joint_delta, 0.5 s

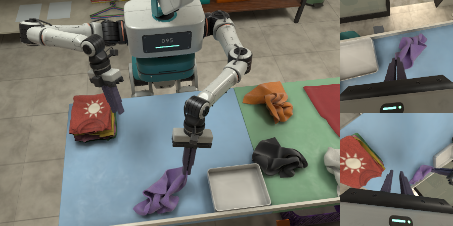R joints 141 63 -111 122 -72 79 100, 423 -223 175, 37 17 -91, 59 71 38, 23. L joints 102 4 -92 50 -90 75 -137, 668 1 97, 36 -16 -92, -10 -99 13, 4. Torso joints 210. Base. Camera 1165 -114 1115, -60 7 -80, 13 99 -1

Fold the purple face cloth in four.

R490509522487524512299500 L535568540593538522690502 B500500500
